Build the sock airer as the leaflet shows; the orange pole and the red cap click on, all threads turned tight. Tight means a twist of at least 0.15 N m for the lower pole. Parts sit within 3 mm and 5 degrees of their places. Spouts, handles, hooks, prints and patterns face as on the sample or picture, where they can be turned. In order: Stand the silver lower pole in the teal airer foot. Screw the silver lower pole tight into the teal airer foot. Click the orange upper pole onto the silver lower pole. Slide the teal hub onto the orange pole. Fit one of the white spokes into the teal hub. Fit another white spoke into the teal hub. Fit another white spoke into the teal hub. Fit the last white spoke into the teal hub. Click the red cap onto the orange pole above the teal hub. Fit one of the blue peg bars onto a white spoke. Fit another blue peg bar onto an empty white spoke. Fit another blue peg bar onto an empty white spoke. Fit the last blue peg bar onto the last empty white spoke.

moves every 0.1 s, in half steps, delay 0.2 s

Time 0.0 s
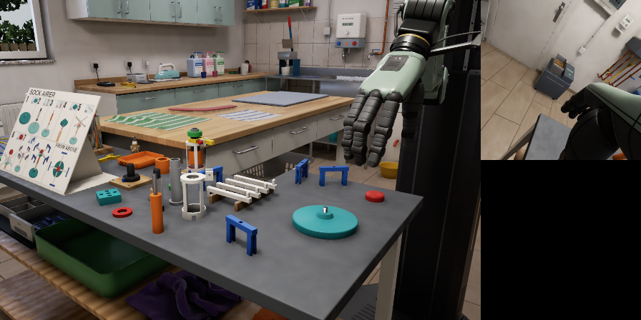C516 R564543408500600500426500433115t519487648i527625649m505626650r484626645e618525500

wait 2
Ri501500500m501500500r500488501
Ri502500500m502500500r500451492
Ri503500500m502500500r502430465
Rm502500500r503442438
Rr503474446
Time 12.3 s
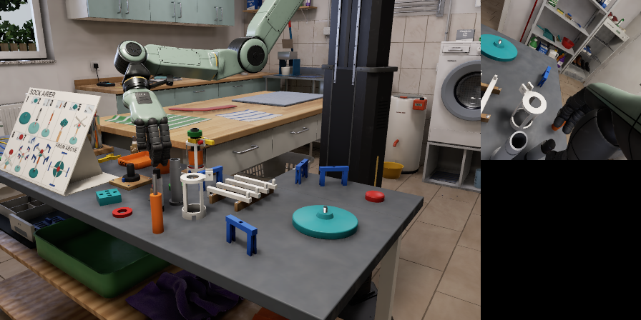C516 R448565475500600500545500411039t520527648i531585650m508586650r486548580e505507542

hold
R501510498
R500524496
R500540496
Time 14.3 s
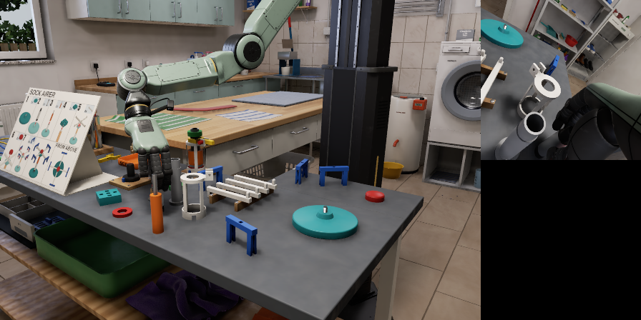C516 R448582474500600500546500411024t520533648i531578650m508576650r486548580e502505541

Rt499501500i500496500m500495500
Rt499499500i500496500m500500499
Ri500496500m500501499
Ri500495500
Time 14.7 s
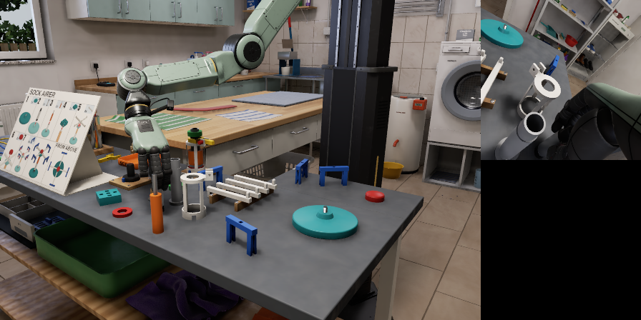C516 R448582474500600500546500411019t520534649i531573650m508572651r486548580e502505541

Rt501505499i500499499m500497499
Rt501512498i499498499m500495499r500500497
Rt501511498r500500496
Rt501511497i499496498m500495498
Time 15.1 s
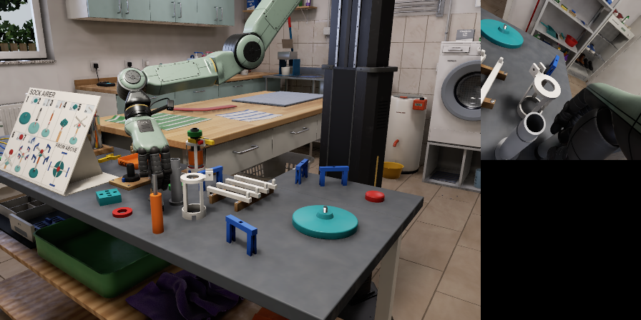C516 R448582474500600500546500411018t519534649i531571650m508572649r486548580e502505541

Rt501511497i499494498m500493497r500500497
Rt501512497i499493498r500500497
Ri499494498r500500497
Rr500501497
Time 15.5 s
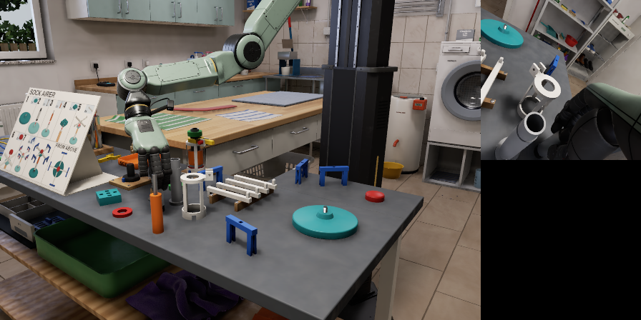C516 R448582474500600500546500411016t520536648i530571650m508572650r486548575e502505541

R500498500r500501497
R500488500
R500470500r500501497
R502444501500494500500
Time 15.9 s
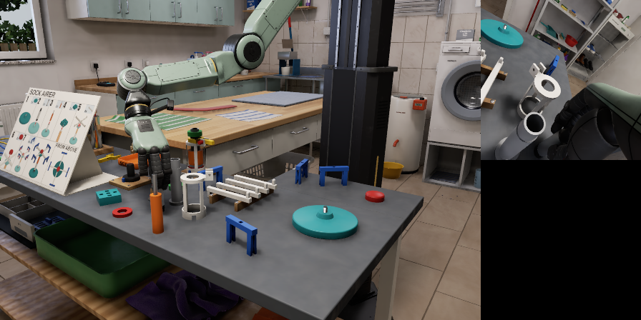C516 R448581474500600500546500411016t520536649i531571649m508572650r486549571e502505541

R506420500500488500500t501513496m499493497r500501498
R518406496500486500500t501515496i499493498m499492497r500502498
R533404493500486500500t501517495m499491496
R553412490503484499500t501518495i499492497
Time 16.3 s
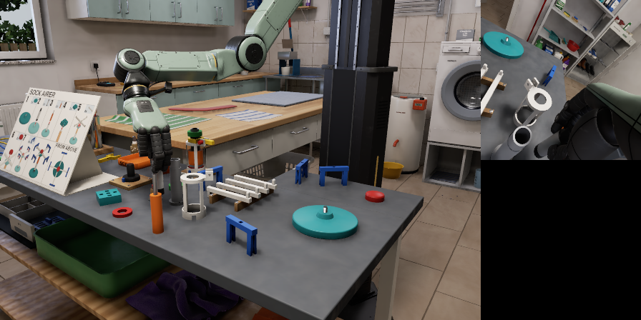C516 R449567474499600499551500414016t520536648i531571649m508572650r486551568e504506541

R570424485501484498500
R584440482501484498500m500491496
R597458481501484498500
R602474478501484498500
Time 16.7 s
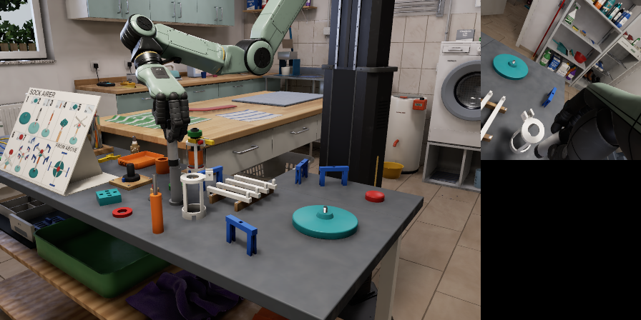C516 R461549472499600499560500420015t520537648i531571649m508572649r486552567e509509540

R604486479501484498500
R606490480501484498500
R606492480501484498500
R606492480499484497500
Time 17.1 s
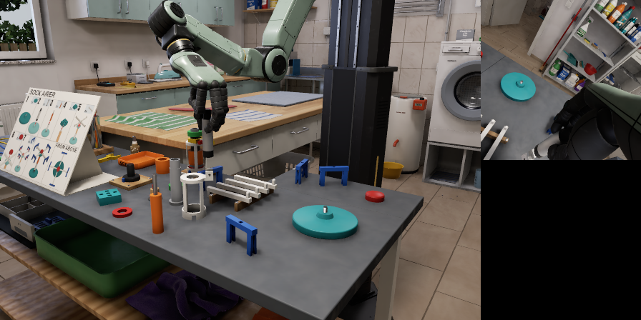C516 R484544467498600499569501428015t520536648i531571649m508572649r486552567e519514539

R606490480499484497500
R606492480501484498500
R604492479501484498500
R604496479499484497500
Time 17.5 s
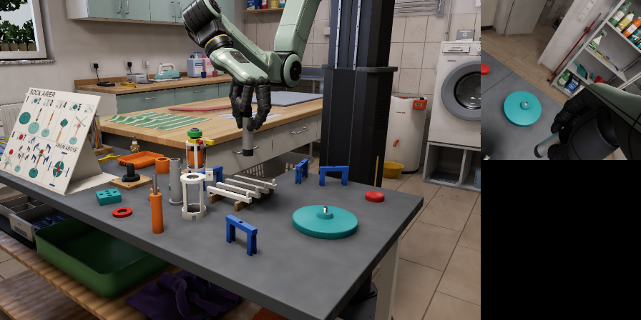C516 R507541462499600499577500437015t520536648i531571649m508572649r486552567e530518539

R604500479499486497500
R601514480499486497500
R596532483499484497500
R583556484499484497500
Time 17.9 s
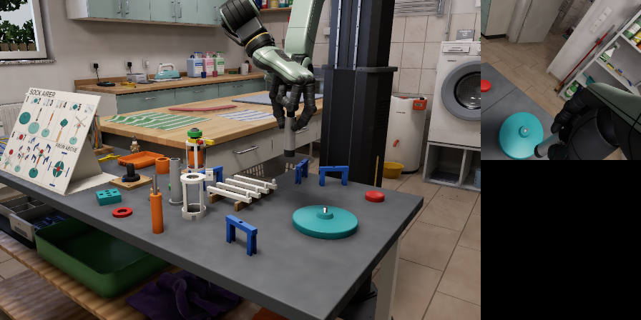C516 R530541458499600499584500446015t520536648i531571649m508572649r486552567e539520539

R564576488499486497500
R540586491499486497500
R521586495498488499500
R507566498498492499500
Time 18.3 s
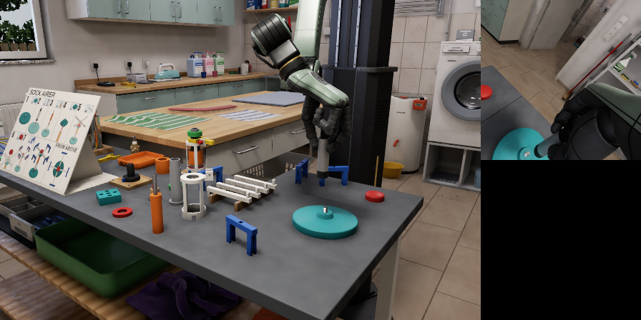C516 R547555454500600499590500456015t520537648i531571649m508572649r486552567e546522540

R502540501
R500518500500498500500
Rt501515496i498494498
Rt501512497i499495499m500493497
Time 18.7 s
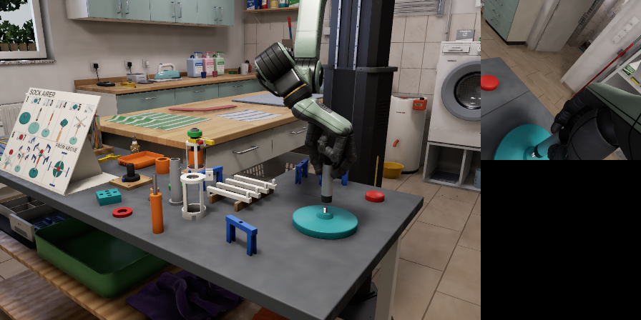C516 R549567454501600499592499461015t520536648i531571649m508572649r486552567e547522542

hold
hold
R499506502497500501500m499493497
R499512502495500502500
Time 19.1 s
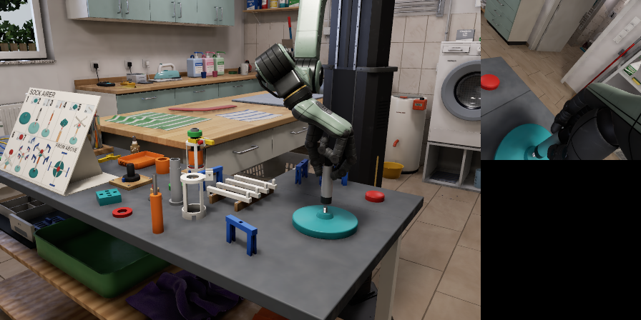C516 R549568454500600499592499462016t520536649i531571650m508572649r486552567e547522542

R499512502
R501508503
R500506500
R500508500
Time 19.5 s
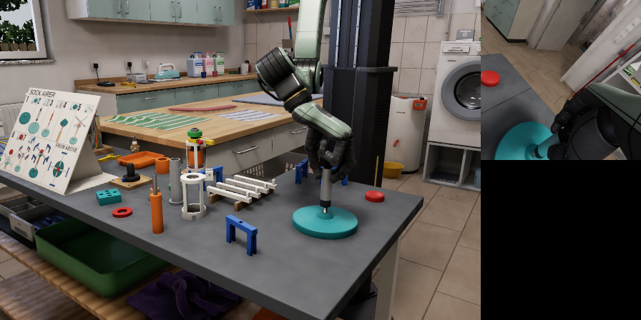C516 R549570454499600497592499462016t520536649i531571650m508572649r486552567e548523543

R500508500
R500508500
R498508499503500499500
R498508499505506498500
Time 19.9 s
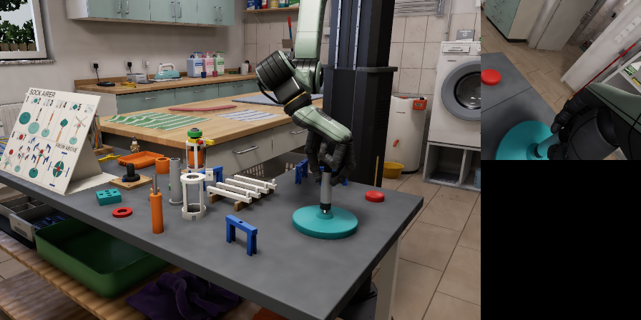C516 R549571454499600497592499462016t520536649i531571650m508572649r486552567e548523543

R498504499504538500500
R500502500502570501500
R500500500499580502500t500514496i498493498m500492497
R499500502497576501500t500516495i498492497m500491496
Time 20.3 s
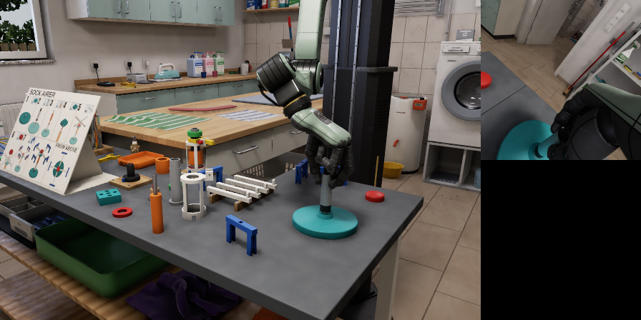C516 R549573454500600500583500444016t520536649i531571650m508571649r486552567e549524545

R500502500498572499500t501517495
R500500500500566500500
R499500502499560502500
R499500502499558502500
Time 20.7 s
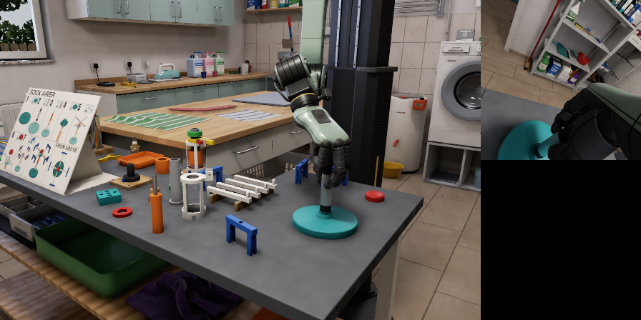C516 R549573454500600500540500408015t519536648i531571650m508571649r486552567e555527560

R499500502500558500500
R499500502498556499500
R499500502499556502500
R499500502499556502500
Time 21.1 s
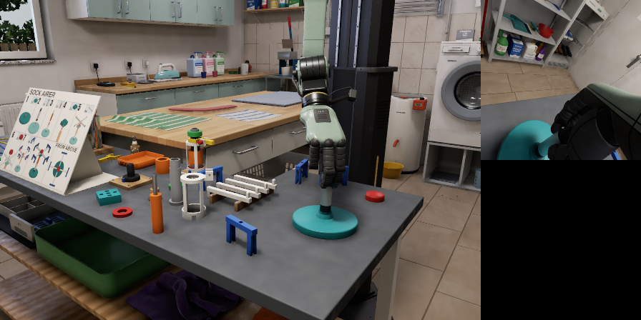C516 R549573454501600500497500400015t520537648i531571650m508572649r486552567e558528568

R499500502500556500500
R500500500500556500500
R502500501502556501500
R502500501502560501500
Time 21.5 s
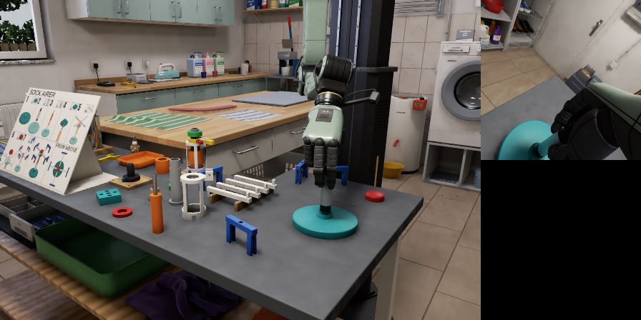C516 R549573454500600500455500410015t520537648i531571650m508572649r486552567e558528569

R500502500500566500500
R500500500500570500500
R502500501502574501500
R502502501502580501500
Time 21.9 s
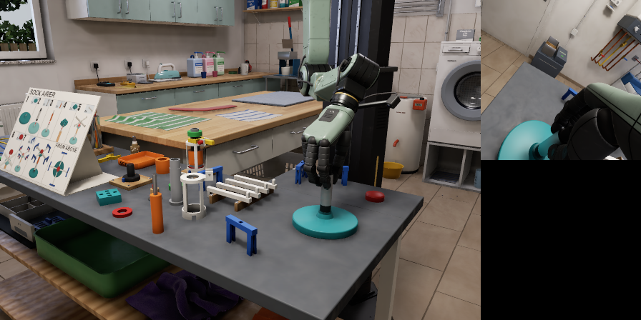C516 R549573454500600499419500441015t520537648i531571650m508572649r486552567e560527562

R502502501501584498500
R502500501501586498500t501516495
R502500501503564499500t501508498i499496499m500495498
R501500498503530499500t500499500i500499500m500499500
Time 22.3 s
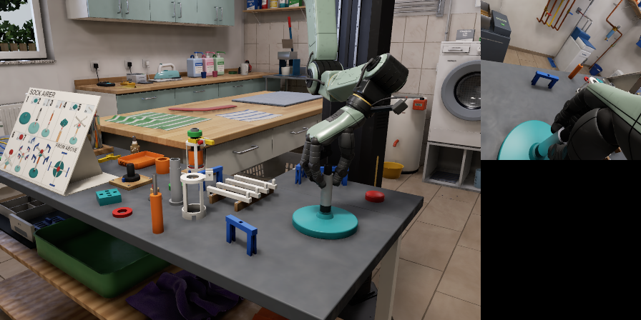C516 R549573454500600499400500500015t520537648i531571650m508572649r486552567e563524546

R502500501503510499500i500501500m500501500
R502500501
Rt500499500i500501500m500501500
Ri500501500m500501500
